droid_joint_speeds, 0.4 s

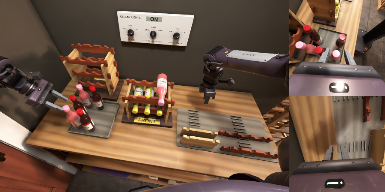R joints 96 50 -124 69 -70 6 42, 518 -457 127, -7 -17 -98, -93 38 0, 23. L joints 103 43 -128 63 -57 57 17, 570 277 226, -11 -58 -81, -98 19 0, 47. Torso joints 819. Base. Head -12 50. Camera 133 -17 725, 62 -13 -77, -21 -98 0

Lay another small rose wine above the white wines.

[0.00, 0.00, 0.00, 0.00, 0.00, 0.00, 0.00, 0.79, -0.19, -0.04, 0.04, -0.10, 0.12, -0.04, -0.01, 0.57, 0.000, 0.000, 0.000, 0.000, 0.00, 0.00]
